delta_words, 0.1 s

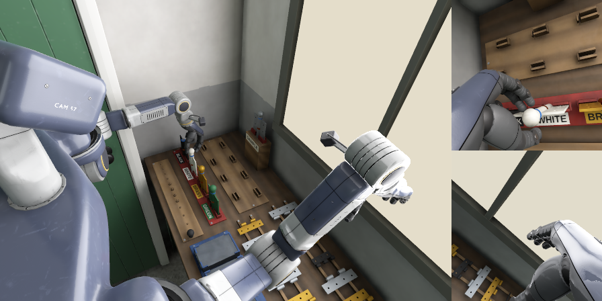R 314 491 377, 0 100 0, 83 0 55, 96, tips 15 -12 123, 21 106 124, 4 106 125, -13 107 122, -28 104 102. L -145 761 872, -26 91 -32, -58 -41 -70, 31, tips 15 -23 125, 24 -70 126, 6 -70 125, -10 -40 66, -21 -40 59. Base. Camera 1749, 0 66 75, 100 0 0

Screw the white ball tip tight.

R right 0t500500500 L right 0 ccw 28 open 1t500500500i500500500m500499500r500500500l500500500 B500500500
